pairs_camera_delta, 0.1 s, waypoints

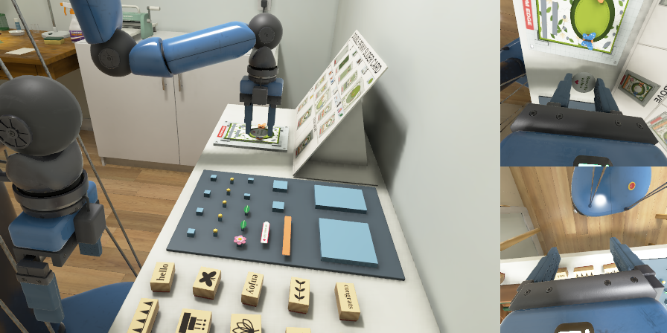R -228 141 440, -12 85 52, 6 -51 86, 94. L 23 -93 840, -4 86 51, 99 10 -9, 43. Base. Camera 1226, 4 -86 -52

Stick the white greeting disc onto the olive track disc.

R: position x=+0 y=+0 z=+0 rotation rx=+0.3 ry=+0.3 rz=-0.5 | L: position x=-11 y=-30 z=+87 rotation rx=+0.3 ry=-0.1 rz=-0.1 grip=-6 | base forward=+0 left=+0 turn_left=+0.0
